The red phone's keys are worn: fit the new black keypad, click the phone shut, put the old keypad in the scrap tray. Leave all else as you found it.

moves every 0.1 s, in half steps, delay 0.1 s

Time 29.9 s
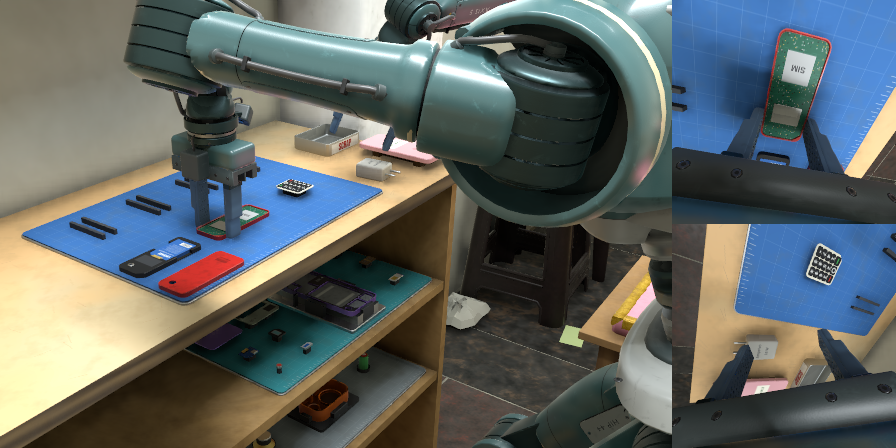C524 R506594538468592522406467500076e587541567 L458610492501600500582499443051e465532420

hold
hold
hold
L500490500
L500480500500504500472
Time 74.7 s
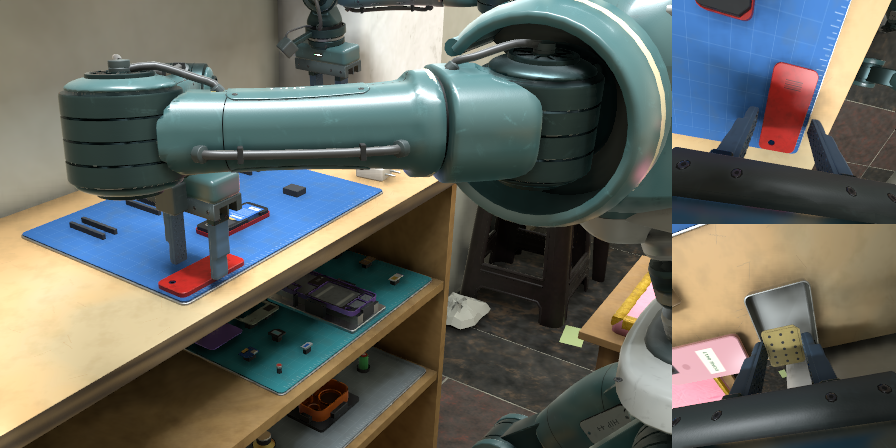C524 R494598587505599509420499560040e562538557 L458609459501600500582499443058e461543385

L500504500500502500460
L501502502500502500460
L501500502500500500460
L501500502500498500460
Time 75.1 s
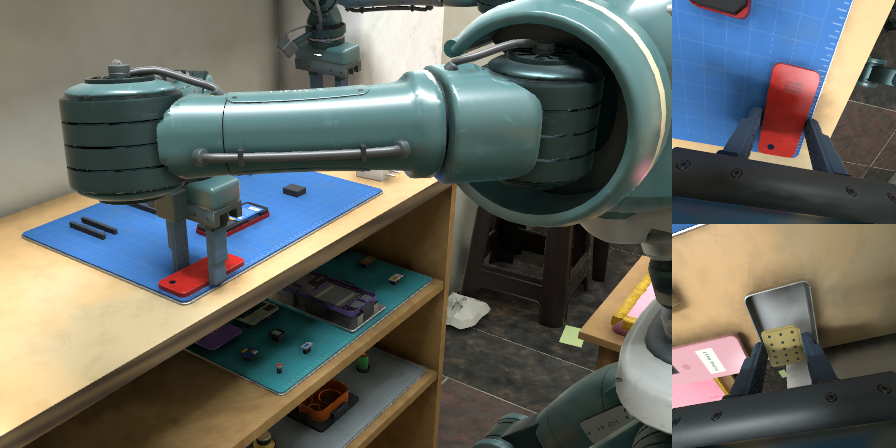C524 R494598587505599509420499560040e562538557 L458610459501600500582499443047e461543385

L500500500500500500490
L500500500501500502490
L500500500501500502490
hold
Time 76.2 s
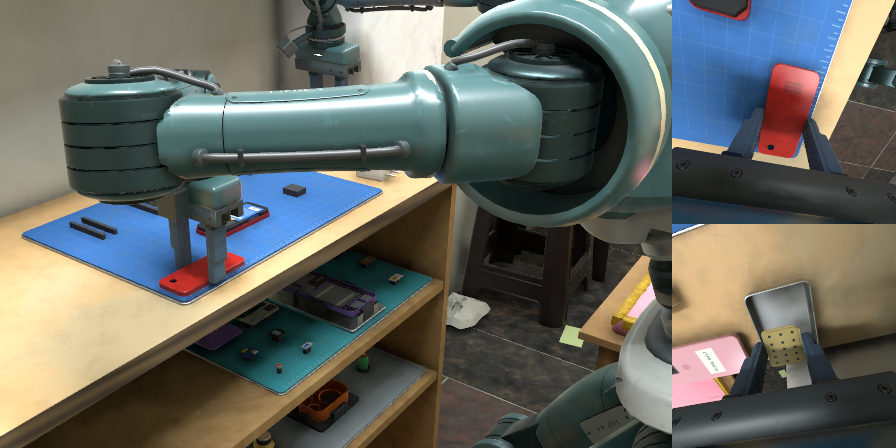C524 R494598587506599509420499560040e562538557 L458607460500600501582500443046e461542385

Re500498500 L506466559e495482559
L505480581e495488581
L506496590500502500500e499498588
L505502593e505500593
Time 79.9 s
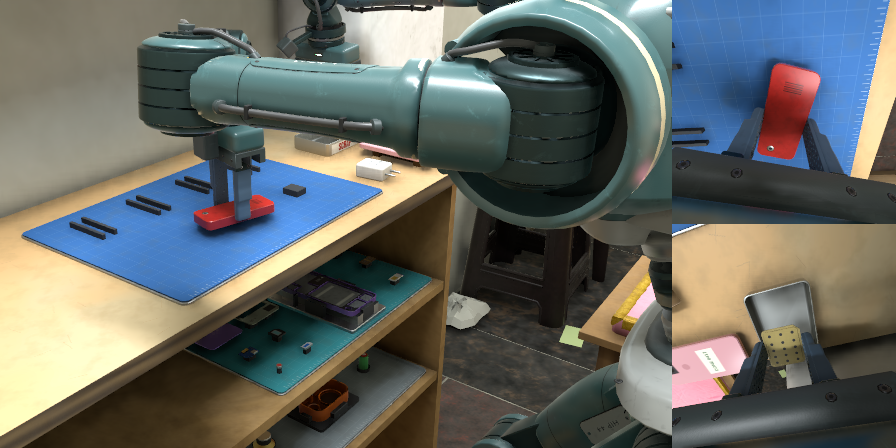C524 R494598587505599509420499560040e562538557 L463605497501600500553500415046e465543422

L499498503500568500500
L498500504500568500500
L498500504500568500500e502496506
L498500504500568500500
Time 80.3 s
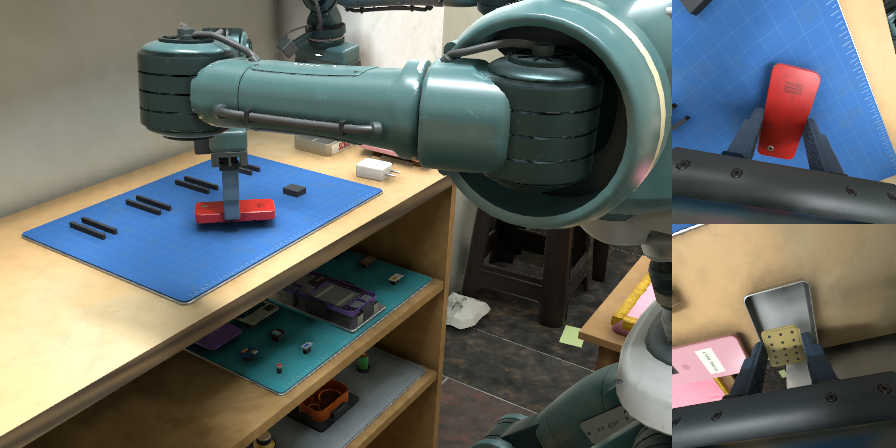C524 R494598587505599509420499560040e562537557 L462605498501600500503500400046e466543423

L498500504500564500500
L499502503500552500500
L499500503500538500500
L500500500500522500500
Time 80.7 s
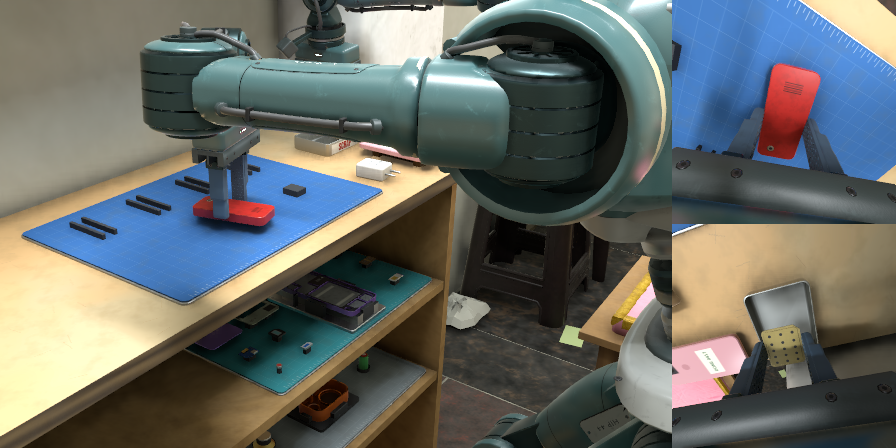C524 R494598587506599509420499560040e562537557 L462605499501600500461500408046e466544424

L500500500
hold
hold
L499510498
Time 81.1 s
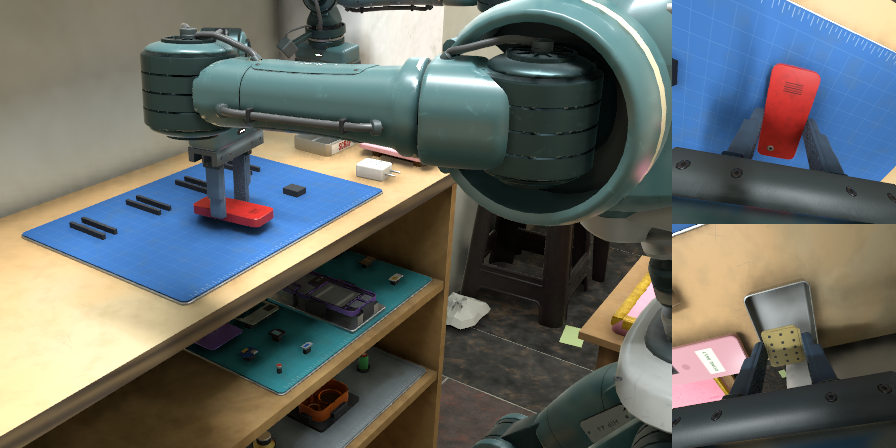C524 R494598587505599509420499560040e562537557 L462605499501600500455501411046e466544424

L499520498
L499518498
L500510500
hold
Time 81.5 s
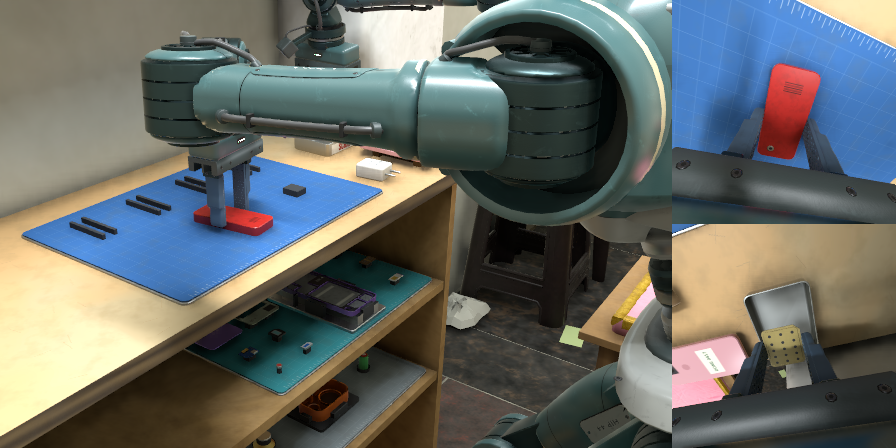C524 R494598587505599509420499560040e562537557 L462608499501600500455500411046e466545424

hold
hold
R493516497 L500502500500500500513
R489532495 L500498500
R492536496 L500480500
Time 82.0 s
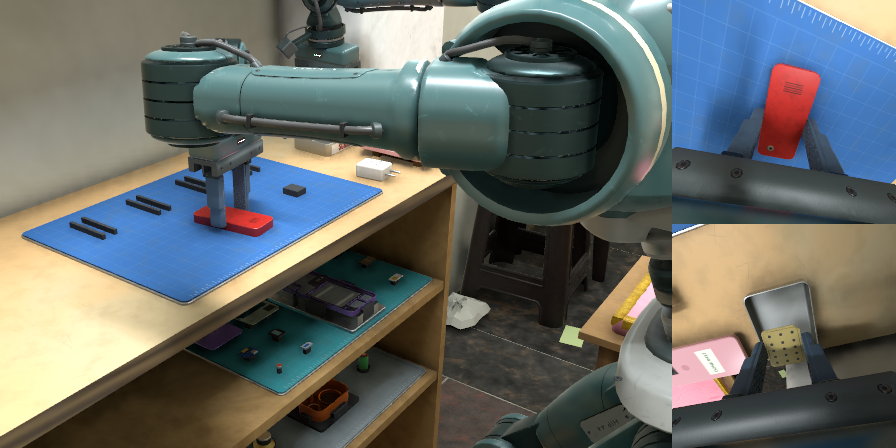C524 R493601587506599509420499560040e560539556 L462608499501600500455501411055e466546424

R497530499 L501456494e495470493
R500530500 L504438481
R500530500 L506430462
R500526500 L511436449
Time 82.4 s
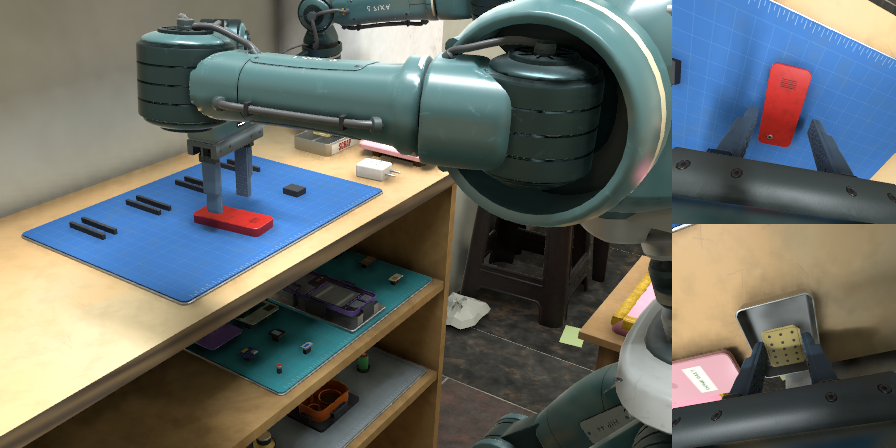C524 R492608587506599509420499560040e559543555 L463598496501600500455501411059e464539419

R500522500 L512450443
R500514500 L509466453
R500506500 L505478465
R500504500 L505490482
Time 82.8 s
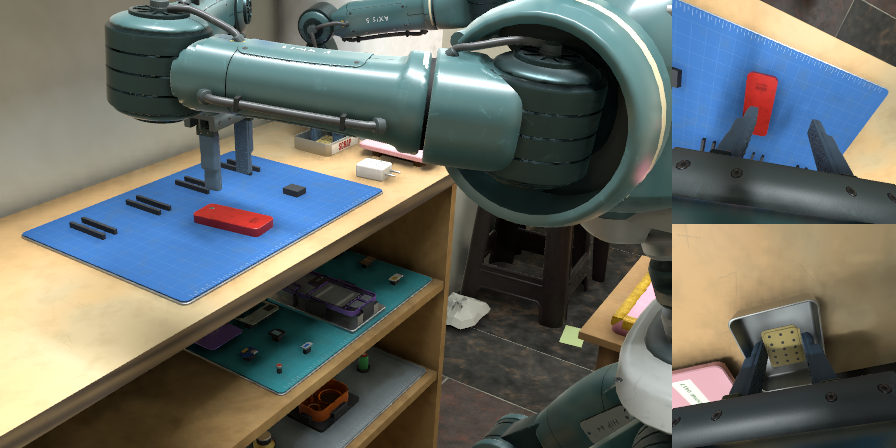C524 R492611587505599509420499560040e559544555 L464588484500600501455501411059e462535408

L502498496
hold
hold
hold
hold
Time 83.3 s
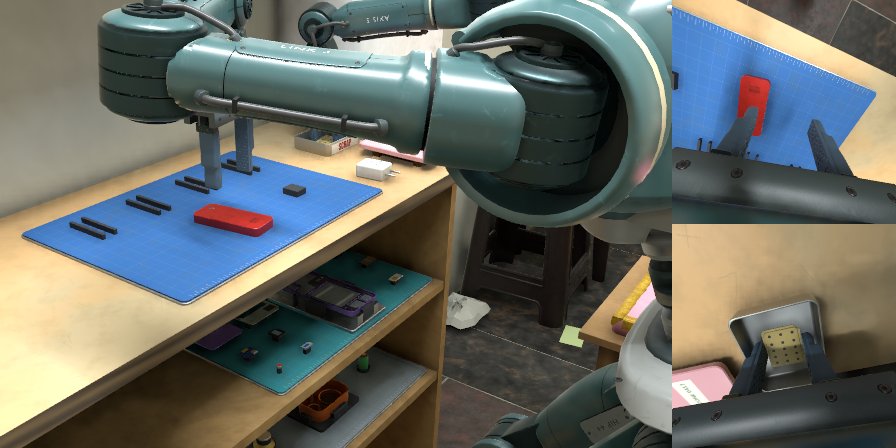C524 R492611587505599509420499560040e559544555 L465587483501600500455500411059e462535408

L498502501
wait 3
R500504500500500500505
hold
hold
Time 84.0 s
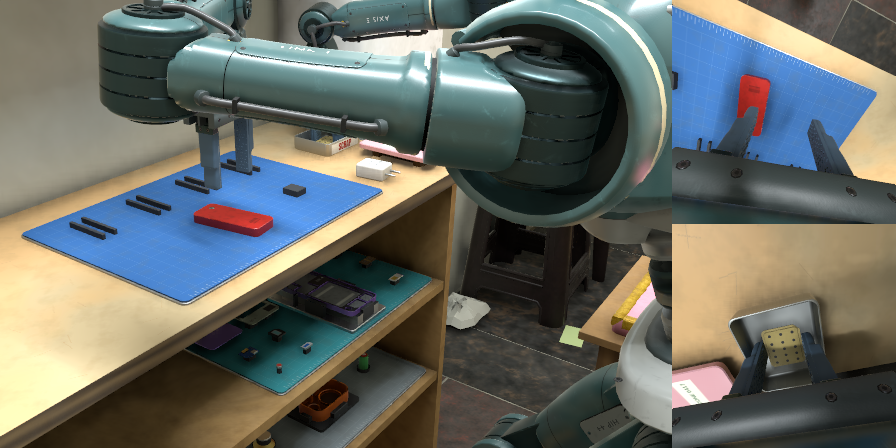C524 R492611587505599509420499560045e559544555 L465587483501600500455500411059e462535408

hold
R500496500
R500480500
R501456497
R505436494
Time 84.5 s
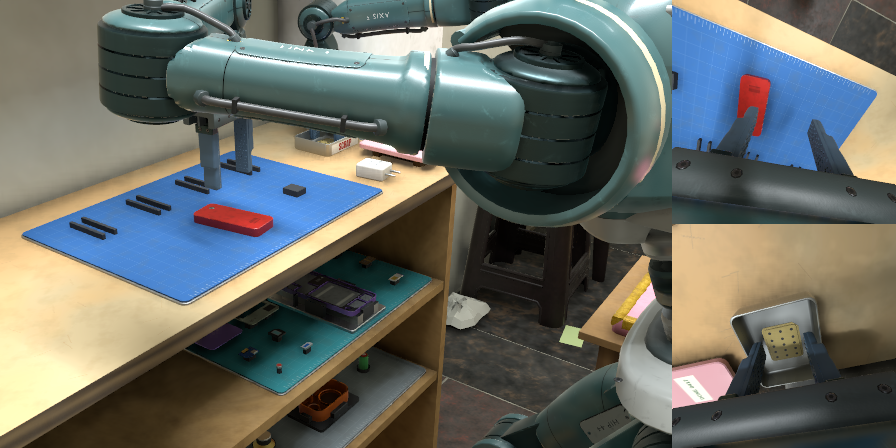C524 R492607586505599509420499560045e560542555 L465588483501600500455500411059e462535408

R513432487
R522436475
R524450471
R522466475
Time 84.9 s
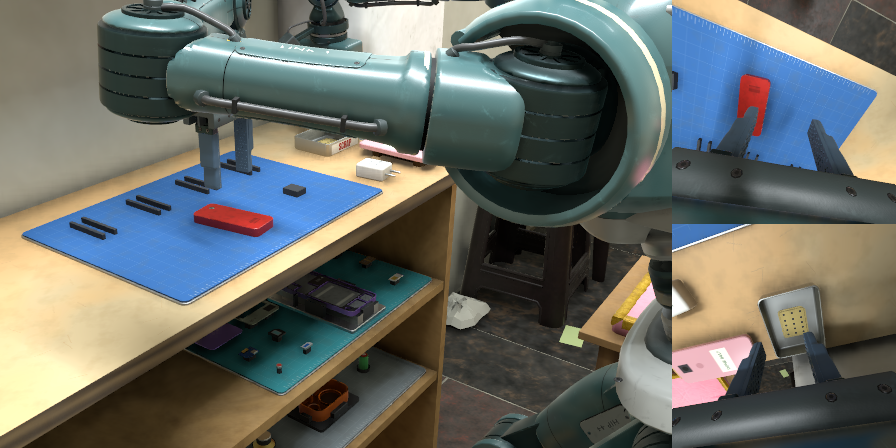C524 R496593582505599509420499560045e567534559 L465587483501600500455500411059e462535408

R513480484
R505492494
hold
hold
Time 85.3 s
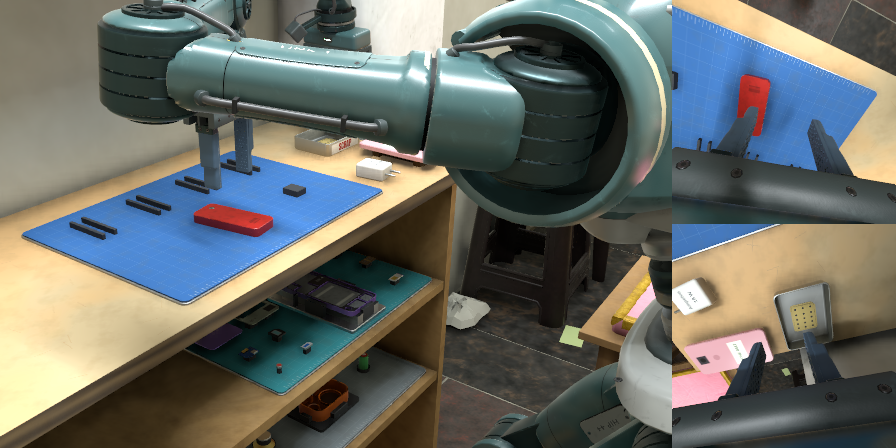C524 R498591580505599509420499560045e570533560 L465587483501600500455500411059e462535408

hold
hold
hold
hold
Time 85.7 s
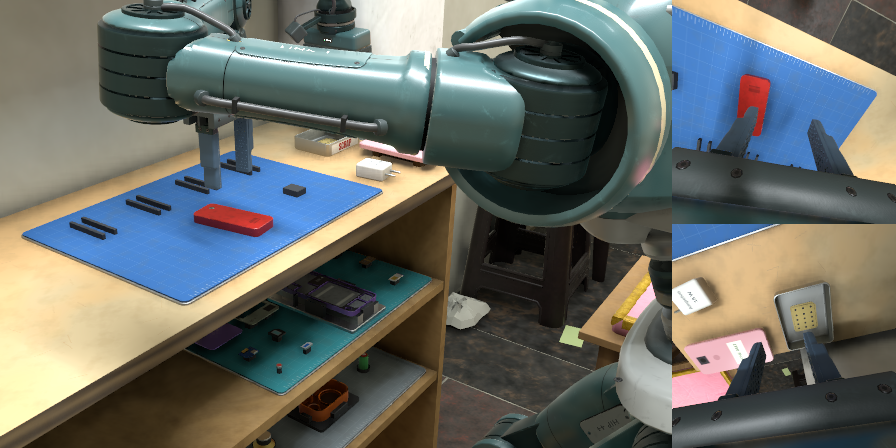C524 R498591580505599509420499560045e569533560 L465587483501600500455500411059e462535408

hold
hold
hold
hold
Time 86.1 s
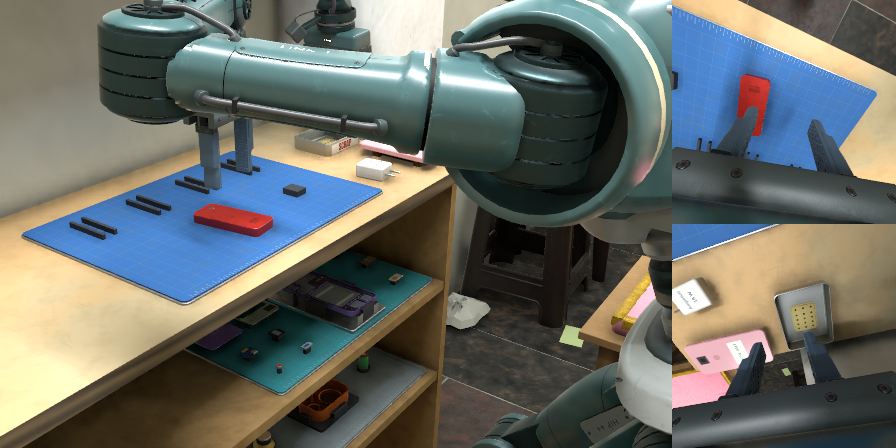C524 R498591580505599509420499560045e569533560 L465587483501600500455500411059e462535408

done
